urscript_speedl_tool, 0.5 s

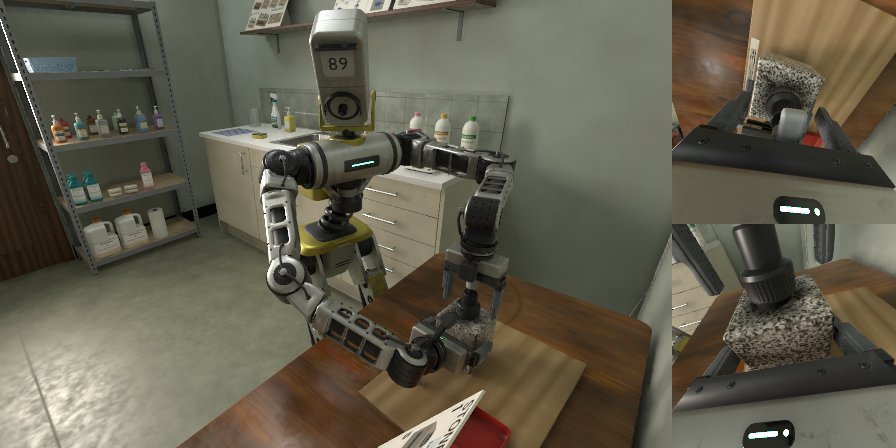R 267 551 617, 72 24 66, 68 0 -74, 110. L 278 473 625, 1 100 0, 72 0 -69, 92. Base. Camera 626, -1 41 91, 100 2 0

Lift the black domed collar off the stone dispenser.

speedl(in_tool([0.032, -0.005, -0.129, -0.16, -0.09, 0.10]), a=5) # right
rq_move(33) # right
speedl(in_tool([-0.001, -0.003, -0.003, -0.01, -0.01, 1.71]), a=5) # left
rq_move(42) # left
set_base([0.000, 0.000, 0.000])
